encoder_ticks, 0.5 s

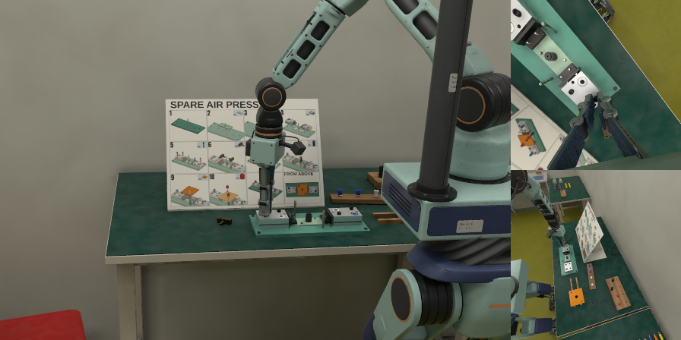R joints -32 45 29 111 -39 34 -157, 297 377 62, 1 0 -100, -90 43 -1, 8. Torso joints 358. Base. Camera -1107 630 649, 93 -15 -33, -15 -99 3
1688,2559,2380,3305,1604,2436,256,8,358,0,0,2048

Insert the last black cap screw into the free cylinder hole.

1685,2564,2377,3306,1599,2431,262,0,358,0,0,2048
